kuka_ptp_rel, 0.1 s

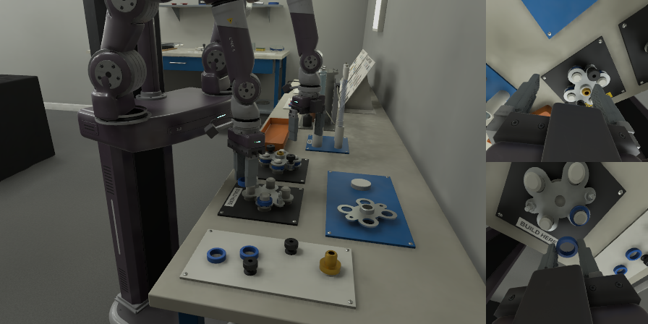R joints -32 18 33 115 -3 14 -34, 313 -37 84, 0 -1 -100, 93 -37 1, 38. L joints 21 14 26 124 -1 16 -43, 316 289 118, 0 0 -100, -39 -92 0, 94. Torso joints 682. Base. Camera 773 -695 447, -54 76 -37, 81 58 1

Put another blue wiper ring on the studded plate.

R: PTP_REL {A1 -2.00, A2 0.43, A3 -0.19, A4 -0.67, A5 0.12, A6 0.43, A7 1.88}
R: GRIP(27.0)
L: PTP_REL {A1 -0.05, A2 -0.02, A3 0.00, A4 0.01, A5 -0.05, A6 0.00, A7 0.10}
